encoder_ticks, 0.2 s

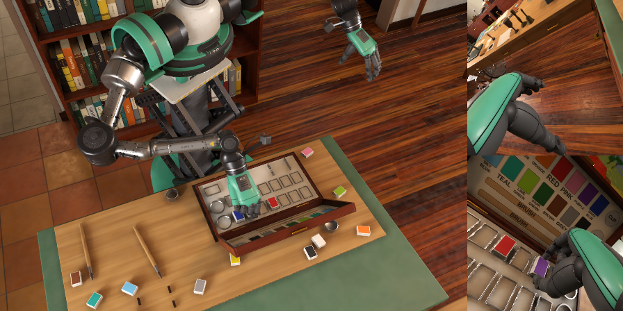R joints 66 63 -69 118 37 -80 79, 516 -249 44, 3 1 -100, 92 -38 2, 17, tips 15 24 124, 15 68 125, 7 45 63, -10 42 56, -22 42 51. L joints 94 94 -82 128 70 -63 39, 448 342 149, 1 0 -100, -100 -1 -1, 96, tips 15 12 123, 21 -106 124, 4 -106 125, -13 -107 122, -28 -104 102. Torso joints 241. Base. Camera 903 -722 1075, -42 44 -79, 72 69 0
2796,2763,1264,3390,2471,1140,2944,17,15,24,124,15,68,125,7,45,63,-10,42,56,-22,42,51,3114,3121,1116,3507,2846,1331,2494,96,15,12,123,21,-106,124,4,-106,125,-13,-107,122,-28,-104,102,241,0,0,2048

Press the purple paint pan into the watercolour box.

2791,2762,1261,3388,2465,1145,2947,2,17,38,120,17,54,122,7,44,63,-10,42,56,-22,42,51,3114,3121,1116,3507,2846,1331,2494,96,15,12,123,21,-106,124,4,-106,125,-13,-107,122,-28,-104,102,241,0,0,2048
